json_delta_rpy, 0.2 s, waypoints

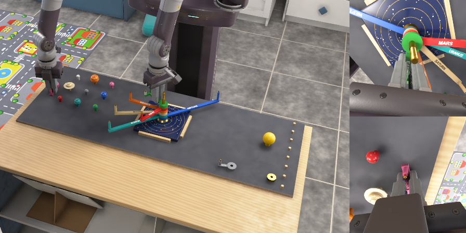R 434 -408 21, -1 0 -100, 28 -96 0, 11. L 423 27 101, 0 0 -100, 82 -57 0, 11. Base. Camera 1633 442 1156, -72 -20 -67, -31 95 5

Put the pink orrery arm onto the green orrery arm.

{"right": {"position": {"x": 0.3, "y": 1.2, "z": 22.6}, "rotation": {"roll": 0.1, "pitch": 0.1, "yaw": 0.0}, "grip": 0.00}, "left": {"position": {"x": -0.4, "y": 0.5, "z": 2.1}, "grip": 0.23}, "base": {"forward": -0.1, "left": 0.1, "turn_left": 0.0}}
